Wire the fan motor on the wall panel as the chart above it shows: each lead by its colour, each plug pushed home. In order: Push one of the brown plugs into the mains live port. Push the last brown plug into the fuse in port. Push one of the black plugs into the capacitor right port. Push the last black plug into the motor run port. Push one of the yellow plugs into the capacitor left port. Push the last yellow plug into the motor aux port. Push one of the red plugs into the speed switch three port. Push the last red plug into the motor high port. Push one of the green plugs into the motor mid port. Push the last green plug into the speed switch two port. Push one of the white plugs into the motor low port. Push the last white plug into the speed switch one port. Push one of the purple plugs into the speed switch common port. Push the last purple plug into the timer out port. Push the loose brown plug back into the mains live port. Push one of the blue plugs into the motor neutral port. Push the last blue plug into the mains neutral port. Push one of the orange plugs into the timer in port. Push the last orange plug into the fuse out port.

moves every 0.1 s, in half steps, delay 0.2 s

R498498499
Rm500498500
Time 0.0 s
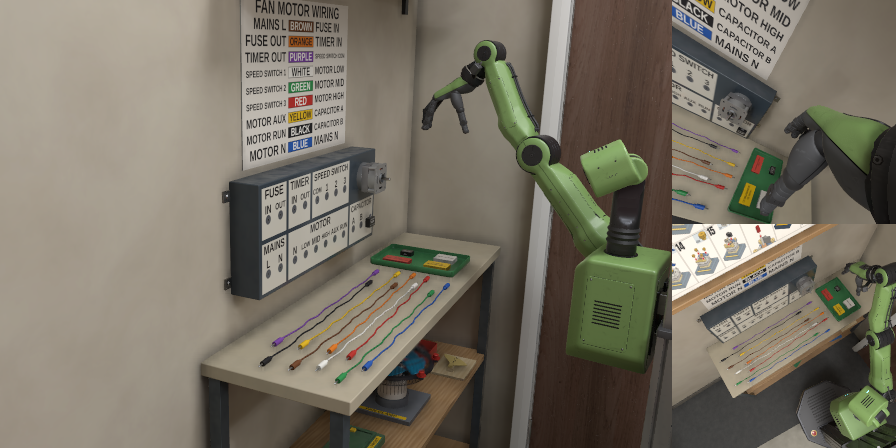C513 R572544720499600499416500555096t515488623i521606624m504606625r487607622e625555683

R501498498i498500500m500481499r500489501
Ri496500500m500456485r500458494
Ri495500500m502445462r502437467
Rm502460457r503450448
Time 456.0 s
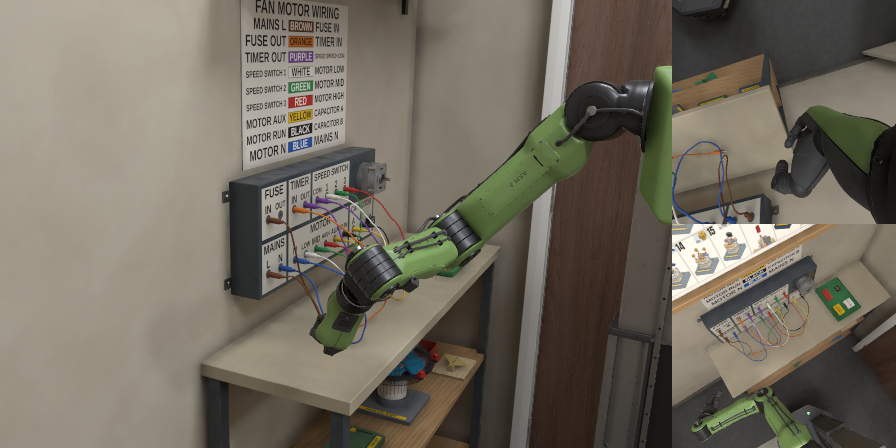C513 R497612546470523593476592469011t517528607i518566607m506543574r490540566e555579566

R487522511493528519500
R480532521489542526500
R476538528487550534500
R475540534486554538500
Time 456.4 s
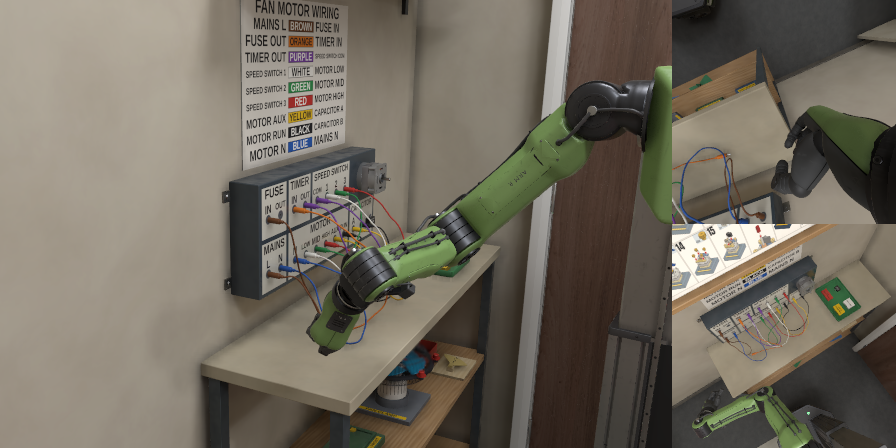C513 R497615550481524595463588470011t517528607i518566607m506543574r490540566e555579567

R475540534485556540500
R476542532487556541500
R478540533489556542500
R478538536490554543500
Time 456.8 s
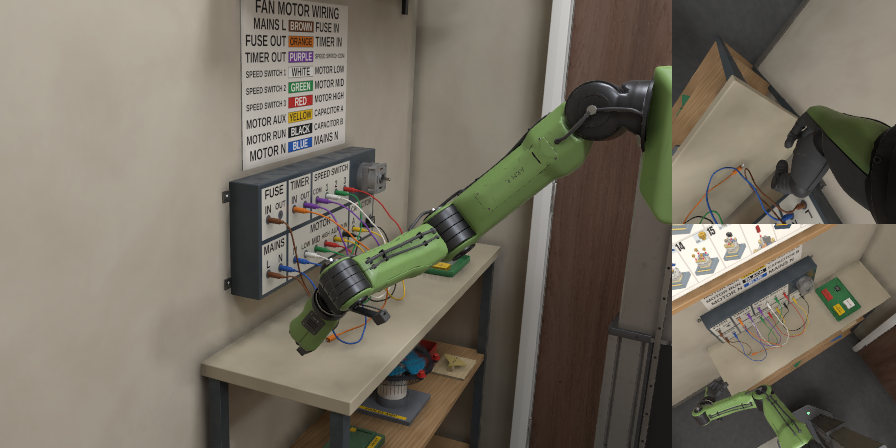C513 R493622559512533594431570484011t517528607i518566607m506543574r490540566e552577567

R481538540492554544500
R487534546495554544500
R490530552499556544500
R494526557501556545500
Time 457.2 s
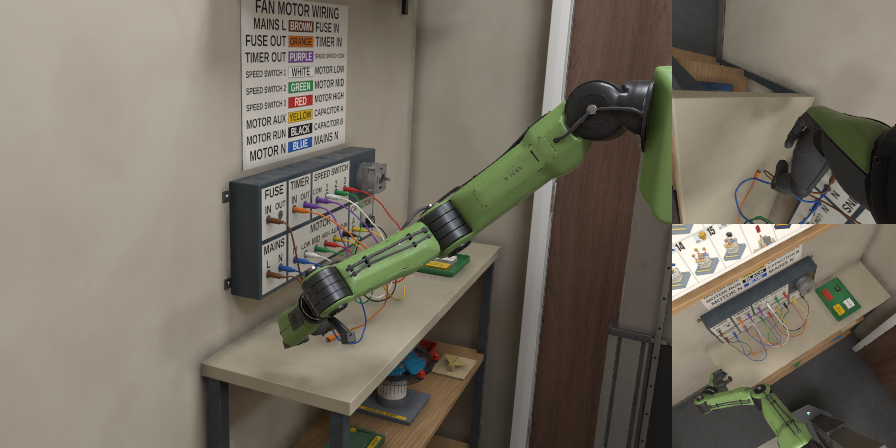C513 R491630569536547581412545514011t517528607i518566607m506543574r490540566e551575567

R498526562505554545500
R499530572507546539500
R498536578506538532500
R490544567502520520500
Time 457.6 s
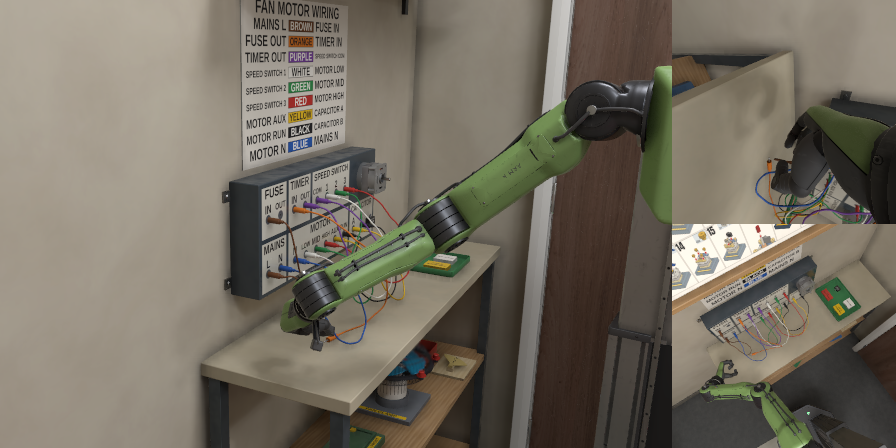C513 R492635585549561563416512554011t517528607i518566607m506543574r490540566e550573569

R487550548497504510500
R493544538498498503500
R504532533502498501500
R503518518
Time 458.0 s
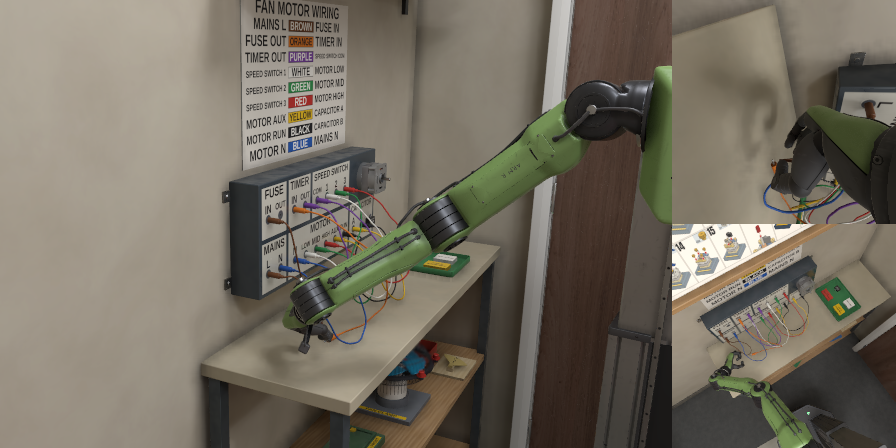C513 R492644598549565558421505561011t517528607i518566607m506543574r490540566e549573569

R498510503
hold
hold
hold
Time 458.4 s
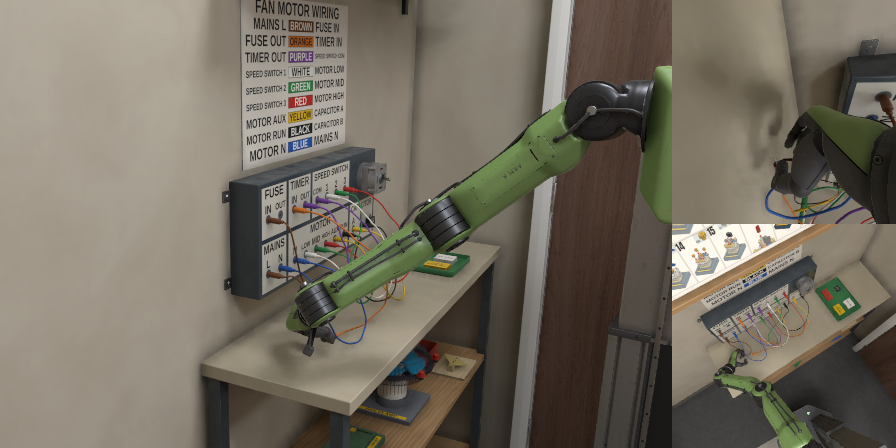C513 R493645601548565559421504561011t517528607i518566607m506543574r490540566e550573570

hold
R499520509500500504500
R505530522500500507500
R515532530503500507500
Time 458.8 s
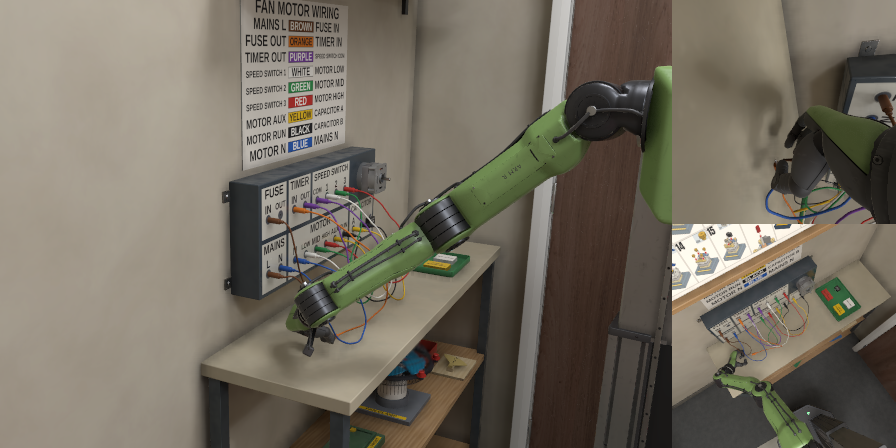C513 R493646601548565559420504561011t517528607i518566607m506543574r490540566e550573570

R519526530505502503500
R520522528504502500500
R518520525505500499500
R510516515
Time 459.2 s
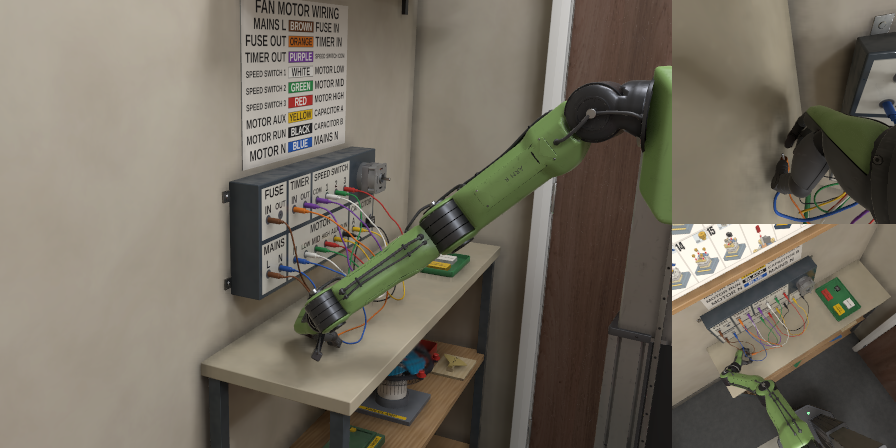C513 R497650608546566560421500561011t517528607i518566607m506543574r490540566e553575573

Rt501503501i500497501
Rt501504501i500496501
hold
Ri500496501
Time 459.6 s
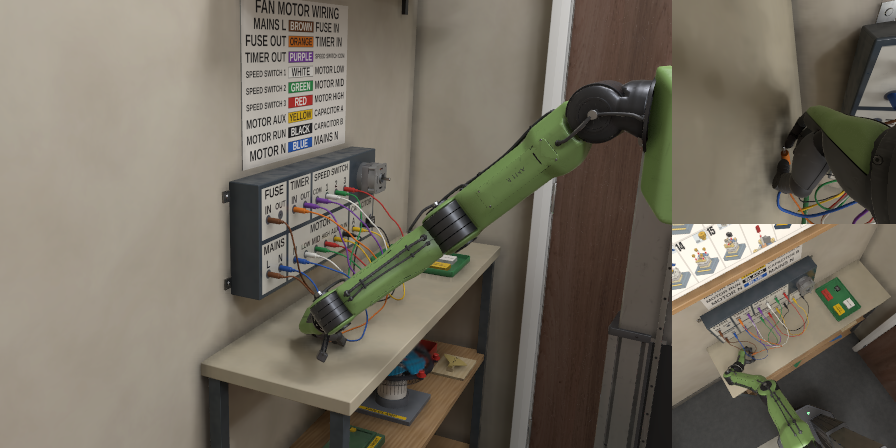C513 R499651611546565561421499561008t516531606i518564607m506543574r490540566e554575575

Rt501502500i500496501
Rt501502500
Rt501502500i500496500
Rt501503501i500496501
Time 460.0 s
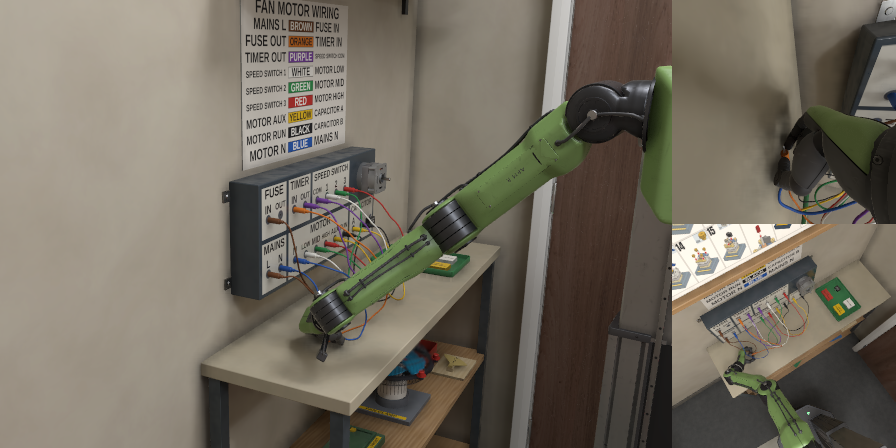C513 R499651611546565561421498561004t516533606i518561607m507543574r490540566e554575575

hold
Ri500496501
Rt501499499i500499499
Rt502503498i501495498m500500498r500500498
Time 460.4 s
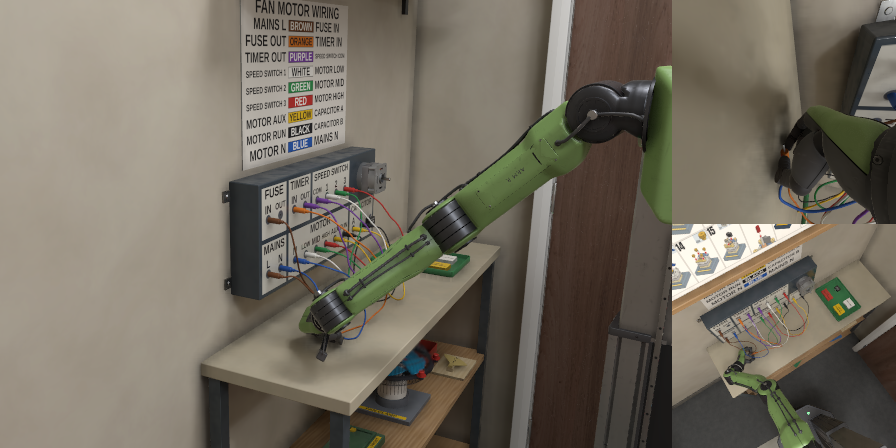C513 R499651611546565561421498561001t516536607i518560608m507543574r490540566e554575575

Rt502506496i502492496m500500497r500500497
Rt502507497i502491497m500500497
R498514492i501492497m500500497r500500497
R487510478496500500500m500500497r500500497
R473508463493498500500t501507497m500500497
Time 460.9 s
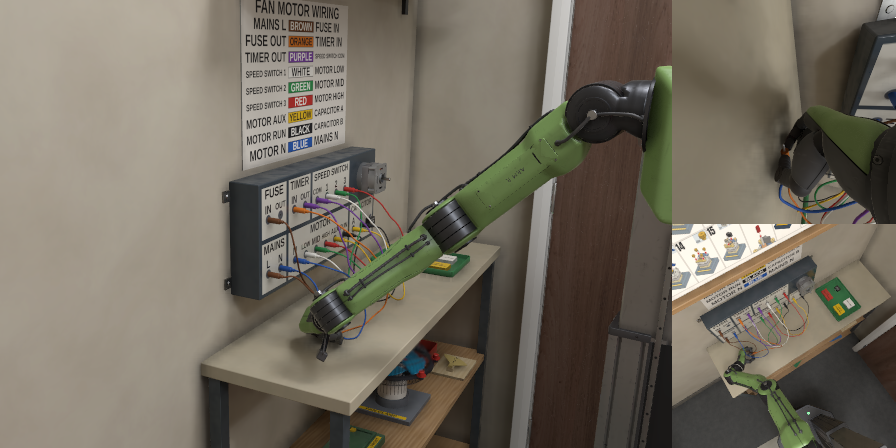C513 R499651611546565561421498561000t517536605i519559607m507543571r490540563e554575575

R463506450488496500500m500500497r500501497
R463506445488496500500
R477506444493498500500i502492496m500500497r500501497
R500506446496500500500i501493497m500500497r500501497
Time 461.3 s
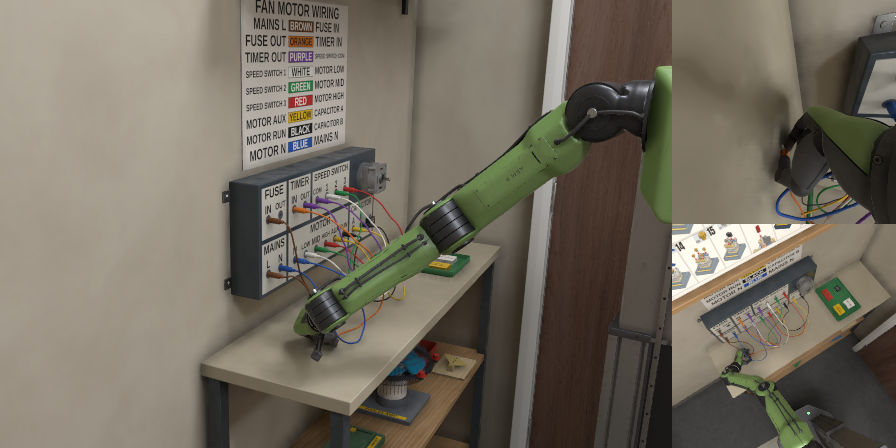C513 R495651606545568558420501560000t517536606i518558607m507544568r490541560e552575572

R518506448501502498500i501492496
R531506449502504497500m500501498r500501498
R537506450504504498500i501493497r500501499
R539506451504502498500t501508496i501492496m500501499
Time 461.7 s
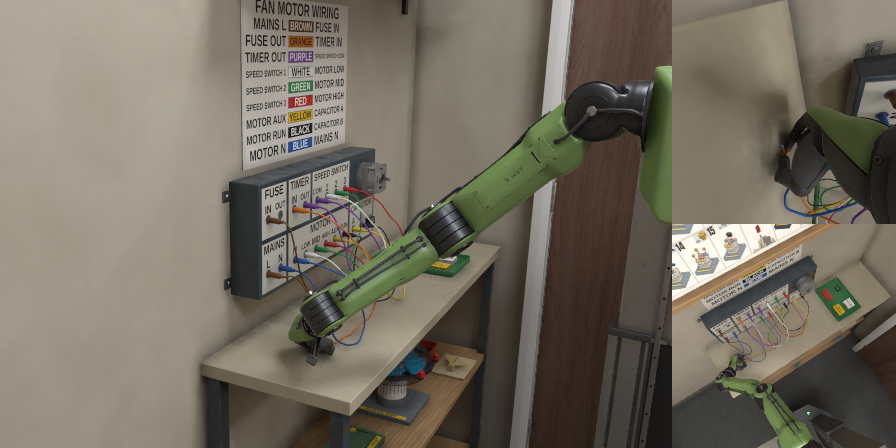C513 R495651595545570556420503560000t517536606i518558607m507544564r490542557e553576569

R544508459
R547512465503500499500
R547512472502500501500
R541510478
